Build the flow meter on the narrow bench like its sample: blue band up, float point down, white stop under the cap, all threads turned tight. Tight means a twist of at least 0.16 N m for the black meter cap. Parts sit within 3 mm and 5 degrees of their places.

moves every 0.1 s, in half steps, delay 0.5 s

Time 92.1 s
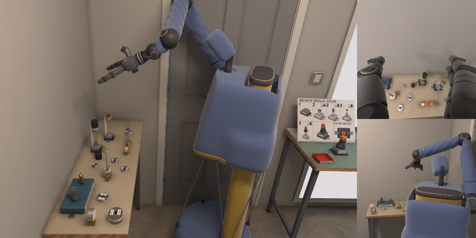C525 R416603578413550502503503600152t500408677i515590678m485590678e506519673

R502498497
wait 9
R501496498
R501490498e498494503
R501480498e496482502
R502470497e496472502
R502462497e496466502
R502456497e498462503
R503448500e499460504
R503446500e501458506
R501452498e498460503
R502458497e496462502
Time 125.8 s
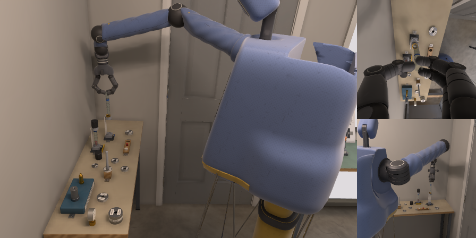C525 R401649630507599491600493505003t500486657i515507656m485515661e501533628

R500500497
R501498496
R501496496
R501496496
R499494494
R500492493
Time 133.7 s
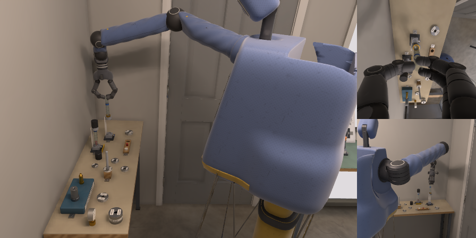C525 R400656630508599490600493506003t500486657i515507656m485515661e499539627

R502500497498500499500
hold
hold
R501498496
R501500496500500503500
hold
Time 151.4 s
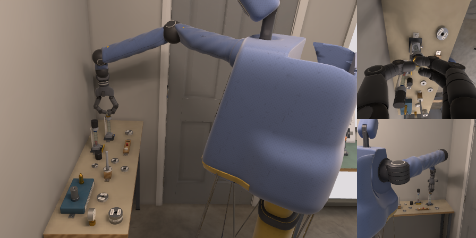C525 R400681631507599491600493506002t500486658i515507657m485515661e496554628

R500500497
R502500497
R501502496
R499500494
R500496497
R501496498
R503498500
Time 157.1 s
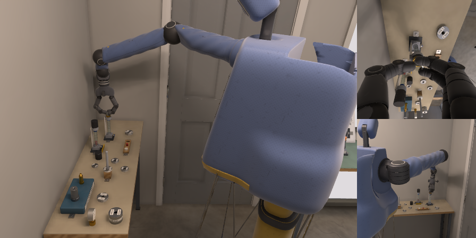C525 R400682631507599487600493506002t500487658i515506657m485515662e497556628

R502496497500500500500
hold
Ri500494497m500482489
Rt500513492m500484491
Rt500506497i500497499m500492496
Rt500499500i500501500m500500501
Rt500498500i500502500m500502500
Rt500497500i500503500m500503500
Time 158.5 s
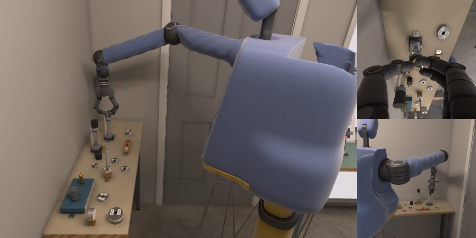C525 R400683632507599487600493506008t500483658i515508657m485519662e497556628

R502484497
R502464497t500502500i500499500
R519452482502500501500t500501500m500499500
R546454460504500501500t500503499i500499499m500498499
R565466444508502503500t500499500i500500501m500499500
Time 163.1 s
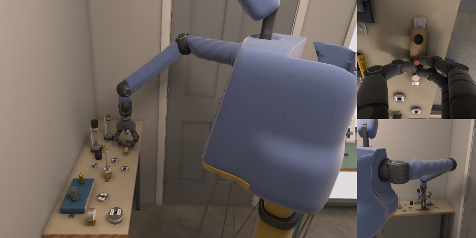C525 R433719603500600500600500504004t500485658i515514660m485509659e513572644

R501476498
R502454497e502470504
R500424497i500495498m500499500
R500402497
R500390497
R498390499
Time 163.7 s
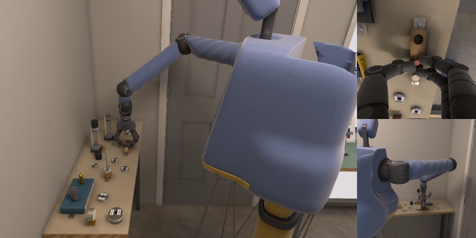C525 R433717603500600500600500504003t500486658i515514661m485508659e514571644

R492392504e513440503
R483396509e506436495
R463408525
R444426540
R429452554
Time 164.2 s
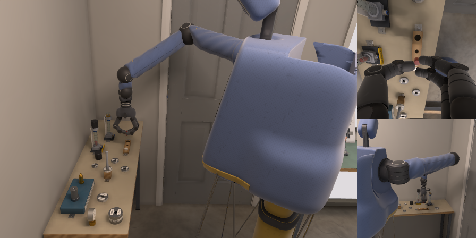C525 R433693603500600500600500504002t500485658i515514661m485507659e518555647

R422476559
R420490562
R423496557
R435498549e452512461
R448500538
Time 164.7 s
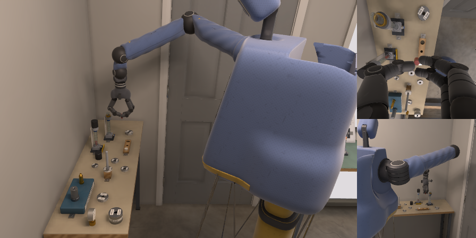C525 R422671612500600500600500505002t500485658i515514661m485507659e517543644

R469506521
R487512507
R498508503
R500502500
hold
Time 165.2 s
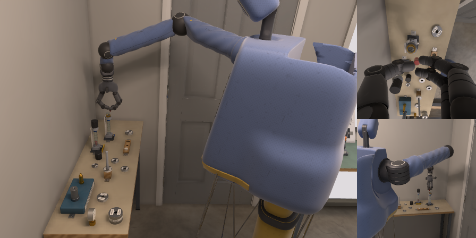C525 R404671627501600499600499505002t500485658i515514661m485507659e507545636

hold
R501498496
R501502496
R502506497t500503499i500494497
R502508497
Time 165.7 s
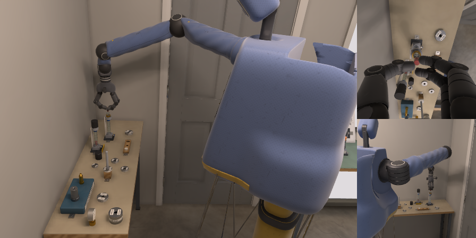C525 R401673630500600500600500505002t500485658i515514661m485507659e503547633

R502508497
R501508496
R500508497
R501508498
R501508498
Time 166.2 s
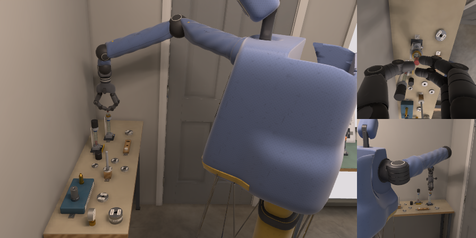C525 R401675629500600500600500505002t500485659i515514661m485507659e503548633

hold
hold
hold
Rt500501499i500497498
Rt500500499i500499500
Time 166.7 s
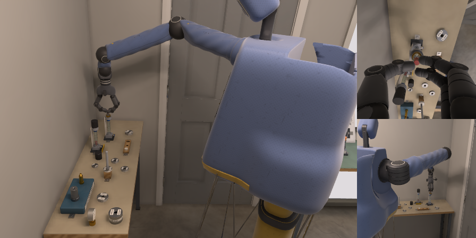C525 R401678629500600500600500505002t500485659i515513661m485507659e503550633

Rt500498500i500502500m500502500
Rt500497500i500503500m500503500
Rt500496500i500504500m500505500
Rt500493500i500508500m500511501
Rt500493500i500508500m500513501
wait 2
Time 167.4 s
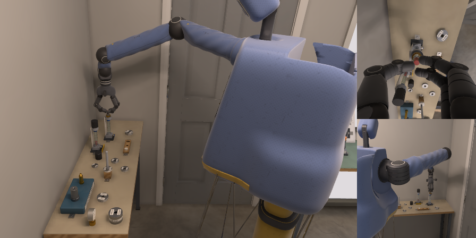C525 R401678629500600500600500505005t500484659i515515661m485508659e503550633

Ri500500499
Rm500501500
hold
R505488494t500498500i500502500m500503500
R510472487
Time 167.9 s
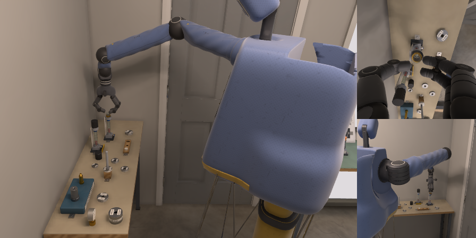C525 R401678629500600500600500505024t500476659i515523661m485522660e503550633

R526466469
R549476442i500501500
R567490423
R572496419
R570500418e525494519
R573506418
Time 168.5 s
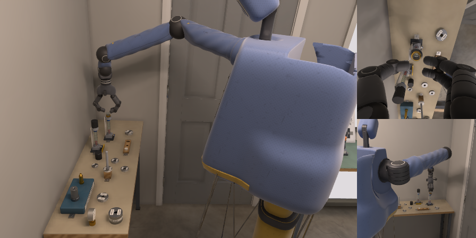C525 R402674628500600500600500505029t500474659i515525660m485525660e505547635

R568520421
R563540427
R552564439
R536582457
R522596474e486566499
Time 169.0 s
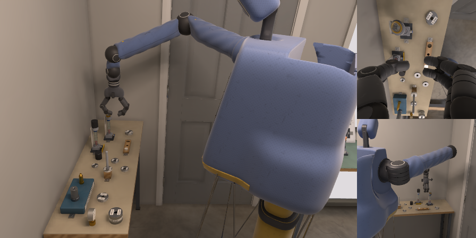C525 R418673610499600501600501505030t500473659i515525660m485526660e513544641

R511598486e484564495
R505588494e486556495
R502572497
R502552497
R501534496
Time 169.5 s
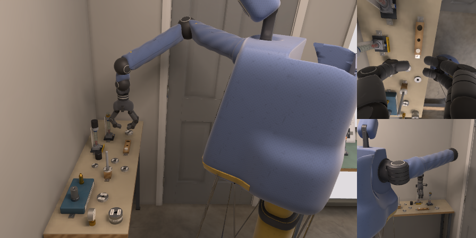C525 R433687593500600500600500504030t500473659i515525660m485526660e514552644

R501518496
hold
R501498498
hold
hold
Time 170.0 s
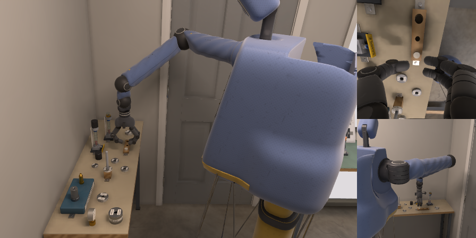C525 R434710592501600500600499504030t500473659i515525660m485526660e510567641

R501508498t500502500i500499500m500499500
R500520500t500504499i500498499m500498499
R500528500t500501500i500499500m500499500
R498526499t500502499i500498499m500498499
R500520497t500502499i500498499
R501514498t500499500i500500501m500501500
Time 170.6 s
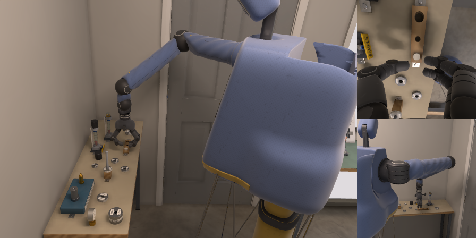C525 R434712592500600500600500504030t500473659i515525660m485526660e510568641

Rt500500501i500499500m500500501
Rt500498501i500500501
Rt500503501i500496500m500497501
Rt500505500i500495500m500495500
Ri500495500m500495500
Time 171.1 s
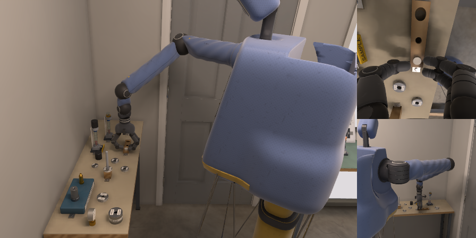C525 R434719592501600500600499505024t500477657i515523659m485524659e509573640

Rt500503500i500495500m500495500
Rt500503500i500495500m500495500
Ri500495500m500495500
Rt500499500i500501500m500495500
Ri500501500m500495500
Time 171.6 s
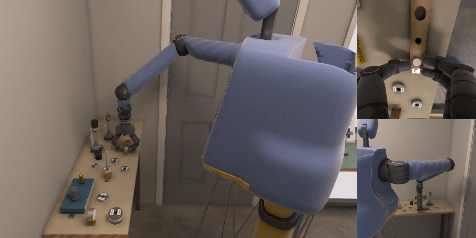C525 R434719592500600500600500504019t500479659i515520660m485521660e509573641

Rm500495500
Rt500499500m500495500
Rt500501500i500499500m500498500
Rt500503499i500498499m500500499
Rt500505498i500496498m500499498
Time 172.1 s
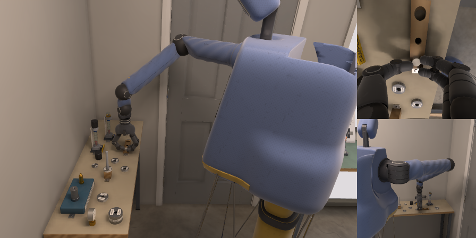C525 R434719592500600500600500504012t500481659i515517661m485514660e509573641

Rt500503498i500497498m500500499
Rt500503499i500497499m500499500
hold
Ri500496499
hold
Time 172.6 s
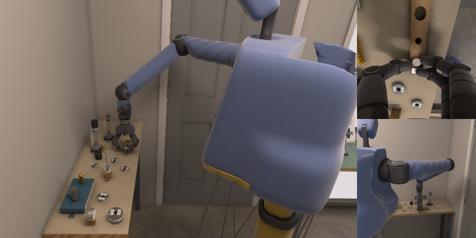C525 R434719592500600500600500504010t500481659i515517660m485509660e509573641

hold
R501480496t500503499i500495498
R501456496m500499500
R501426498
R501406498e511438509
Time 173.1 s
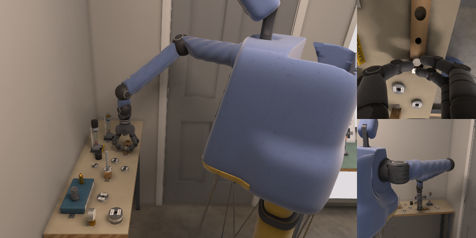C525 R434719592500600500600500504008t500482658i515517661m485508659e509573641

R500396497
R498392499t500504498
R495394504i500494497m500499499
R487396510
R475408526e505444494
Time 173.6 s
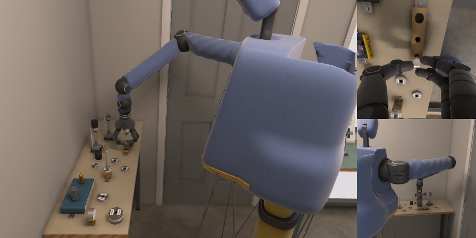C525 R434708592500600500600500504007t500482659i515517661m485508659e511568642

R459424544
R445448559
R435470569
R431488573
R431496573
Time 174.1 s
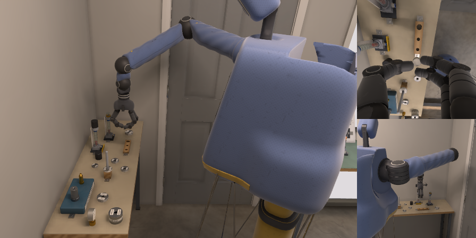C525 R431678595500600500600500504007t500483659i515517661m485507658e516547644

R435498571
R440498565e460512470
R448498558e463508469
R459500544e469512474
R477508527e479520484
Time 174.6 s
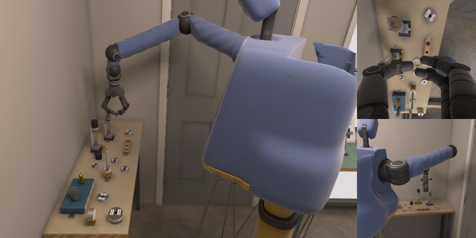C525 R414671615501600499600499505007t500483659i515517661m485507658e511544640

R490510510e488524493
R499508502e489518494
hold
hold
hold
